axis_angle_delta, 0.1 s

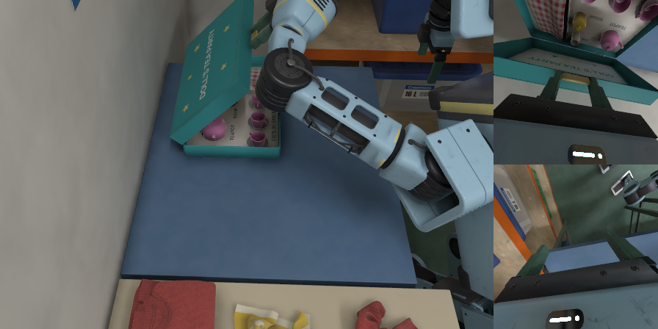R 445 -52 146, 0 0 -100, -89 46 0, 110. L 632 362 239, 32 61 -72, -89 46 -1, 50. Base. Camera -308 836 948, 60 -29 -75, -43 -90 0

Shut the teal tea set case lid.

right position: 0.0 0.0 0.0
left position: -0.8 -1.6 -1.6; rotation: -0.95 0.32 0.07 0.8; gripper: 4.5
base: 0.0 0.0 0.0
